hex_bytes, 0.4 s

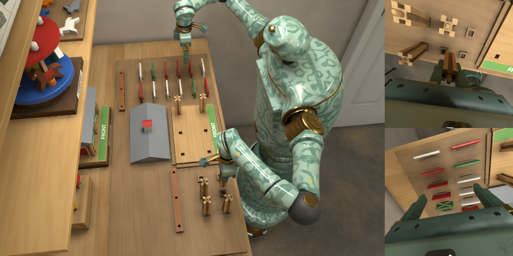R -37 995 1181, 0 100 0, 11 0 -99, 110. L 111 1068 591, -1 100 -1, -11 1 99, 25. Base. Camera 1193, 0 80 60, 100 0 0

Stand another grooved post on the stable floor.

80080080080080080000086AC9C77C800800800DC1800800800
